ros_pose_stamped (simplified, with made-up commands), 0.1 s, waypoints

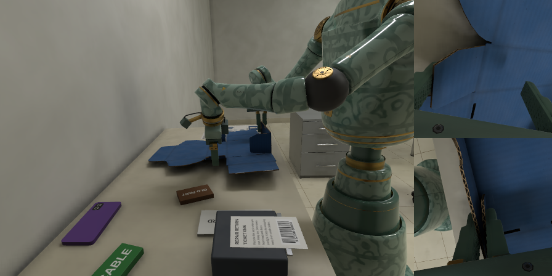R 371 -82 67, 2 29 -96, 100 -6 0, 9. L 559 109 60, -1 -37 -93, -4 -93 37, 100. Base. Camera 549 874 349, 5 -95 -30, -100 -2 -7
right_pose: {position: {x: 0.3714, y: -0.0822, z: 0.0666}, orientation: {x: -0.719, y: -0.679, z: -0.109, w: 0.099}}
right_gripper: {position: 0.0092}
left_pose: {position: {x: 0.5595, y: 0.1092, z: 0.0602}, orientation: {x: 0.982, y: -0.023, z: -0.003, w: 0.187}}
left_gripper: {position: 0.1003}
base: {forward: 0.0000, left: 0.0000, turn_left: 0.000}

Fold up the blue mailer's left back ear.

right_pose: {position: {x: 0.3717, y: -0.0769, z: 0.0565}, orientation: {x: -0.717, y: -0.686, z: -0.092, w: 0.084}}
right_gripper: {position: 0.0000}
left_pose: {position: {x: 0.5583, y: 0.1017, z: 0.0647}, orientation: {x: 0.982, y: -0.024, z: -0.003, w: 0.189}}
left_gripper: {position: 0.1000}
base: {forward: 0.0001, left: -0.0003, turn_left: 0.000}
